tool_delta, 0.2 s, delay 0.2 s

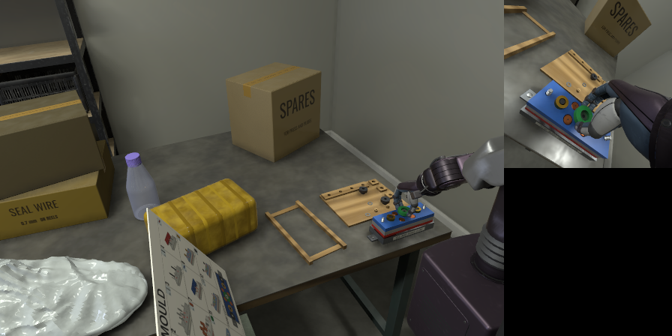R 392 663 816, -1 100 1, -33 -1 94, 27, tips 13 19 104, 20 57 105, 5 58 105, -8 34 48, -18 34 43. Base. Camera 741, -4 52 85, 100 7 0

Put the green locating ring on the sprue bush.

R500500509500500500485t502521494i499491497m500489496r500500501l500500500 B500500500
